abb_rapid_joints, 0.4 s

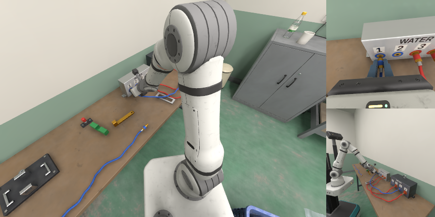R joints -20 18 126 -62 -20 -136, 561 255 49, 54 52 -67, 70 -72 0, 17. Torso joints 386. Base. Camera -3 140 561, 61 -8 -79, -13 -99 0
MoveAbsJ [-20.1,18.0,126.2,-61.9,-20.0,-136.2], vmax, fine, tool0;
g_MoveTo 16.5;
Set_torso [386.3];
Set_base [0.0,0.0,0.0];

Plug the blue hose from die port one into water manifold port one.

MoveAbsJ [-20.5,18.5,125.5,-61.6,-19.8,-136.1], vmax, fine, tool0;
g_MoveTo 0.0;
Set_base [-0.2,0.0,0.0];
